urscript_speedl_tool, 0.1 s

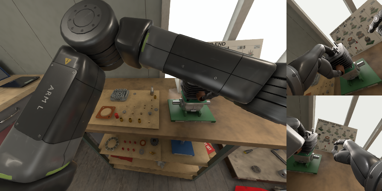R 357 229 231, -32 82 47, 30 -38 87, 0, tips 33 78 94, 29 110 121, 5 40 64, -10 38 59, -22 37 55. L 206 219 291, 2 87 49, -6 49 -87, 50, tips 14 -8 124, 23 -74 125, 8 -73 126, -10 -43 56, -22 -42 51. Base. Head 25 30. Camera 409, -5 64 77, 100 8 0

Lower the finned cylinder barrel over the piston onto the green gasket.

speedl(in_tool([0.000, 0.000, 0.000, 0.00, 0.00, 0.00]), a=5) # right
rq_move(255) # right
set_thumb([0.000, 0.000, 0.000]) # right
set_index([0.000, 0.000, 0.000]) # right
set_middle([0.000, 0.000, 0.000]) # right
set_ring([0.000, 0.000, 0.000]) # right
set_little([0.000, 0.000, 0.000]) # right
speedl(in_tool([0.000, 0.000, 0.000, 0.00, 0.00, 0.00]), a=5) # left
rq_move(160) # left
set_thumb([0.000, 0.000, 0.000]) # left
set_index([0.000, 0.000, 0.000]) # left
set_middle([0.000, 0.000, 0.000]) # left
set_ring([0.000, 0.000, 0.000]) # left
set_little([0.000, 0.000, 0.000]) # left
set_base([0.000, 0.000, 0.00])
set_head([0.00, 0.00])
